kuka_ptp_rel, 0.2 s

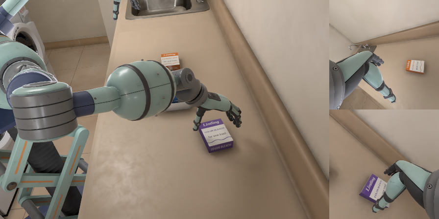R joints 38 121 -53 114 78 -41 52, 370 -621 65, 0 0 -100, 82 -58 0, 96, tips 15 -13 123, 21 102 125, 4 107 125, -13 107 122. L joints 115 3 -82 85 77 -96 80, 523 -101 246, 0 0 -100, -100 0 0, 96, tips 15 12 123, 21 -106 124, 4 -106 125, -13 -107 122. Torso joints 346. Camera -122 -941 650, 51 55 -66, 67 -74 -10

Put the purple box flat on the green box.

R: PTP_REL {A1 -0.67, A2 -0.82, A3 -0.73, A4 0.10, A5 -2.18, A6 0.40, A7 1.65}
R: SET_thumb({thumb_x 0.1, thumb_y 7.0, thumb_z 2.0})
R: SET_index({index_x -0.2, index_y -3.1, index_z 1.9})
R: SET_middle({middle_x 0.0, middle_y -0.9, middle_z -0.3})
R: SET_ring({ring_x -0.1, ring_y -1.9, ring_z 0.0})
L: PTP_REL {A1 -0.01, A2 -0.07, A3 -0.02, A4 -0.11, A5 -0.01, A6 0.01, A7 -0.04}
